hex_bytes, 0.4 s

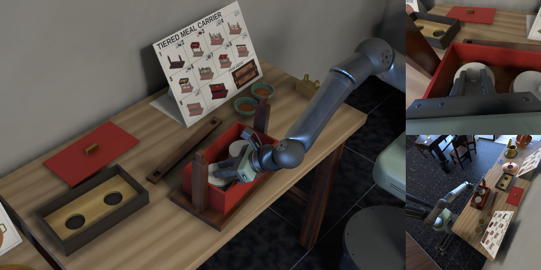R 60 968 926, -75 59 31, 37 -1 93, 27. Base. Camera 1849, 1 67 74, 100 -1 0

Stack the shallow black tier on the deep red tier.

83C80178F800800800C02800800800
